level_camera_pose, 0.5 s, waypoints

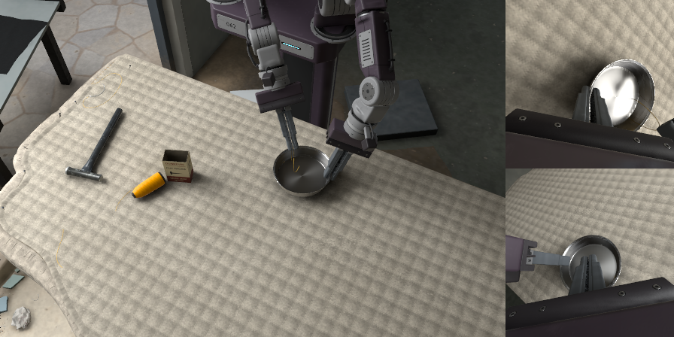R 55 1045 836, 24 72 -65, -97 15 -19, 2. L 151 1117 799, -35 92 -18, -93 -32 19, 5. Camera 1229, -3 81 59, 100 4 0
R514761459524572435403515481002 L538779450465592482407468519005

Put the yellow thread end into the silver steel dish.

R514775449524572435403515481006
